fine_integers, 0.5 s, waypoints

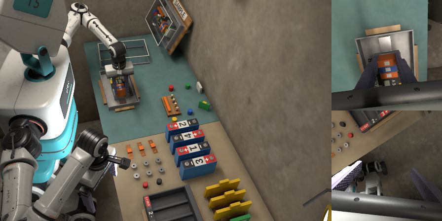R 290 -330 268, 0 0 -100, -42 -91 0, 128. L 303 319 65, 1 -1 -100, -97 -25 -1, 43. Base. Camera 421 -806 1187, 7 66 -75, 100 -4 6
28964,-32998,26779,30659,-6791,-17,12800,30343,31901,6530,-24881,19171,-161,4286,0,0,0

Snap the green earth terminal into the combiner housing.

28939,-33015,26752,30662,-6793,-13,12800,30354,31901,6951,-24877,19169,-152,5786,14,0,0
